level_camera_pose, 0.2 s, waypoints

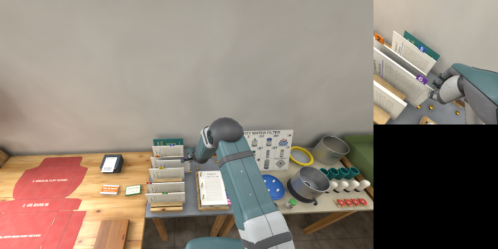R 19 874 580, -16 99 -1, -4 0 100, 0, tips 15 39 124, 21 57 126, 4 52 124. Base. Camera 1028, 0 70 72, 100 0 0
R505718395484599499496500600000t500500500i500500500m500500500 B500500500

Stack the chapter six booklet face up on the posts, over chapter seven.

R505718395484599499496500600010t500494501i500505500m500506501
